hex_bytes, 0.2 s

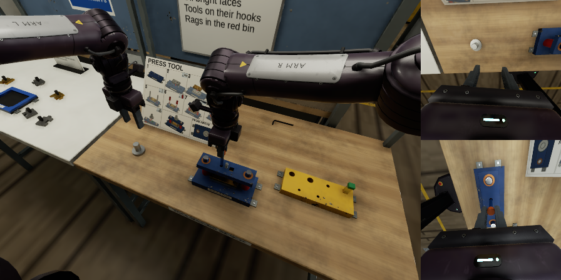R 37 481 379, 0 100 0, 39 0 92, 17. L -250 445 473, 0 100 0, 86 0 -51, 49. Base. Camera 667, 0 75 66, 100 0 0

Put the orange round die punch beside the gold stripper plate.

806805838806826800FFF8008008008008008008DA800800800
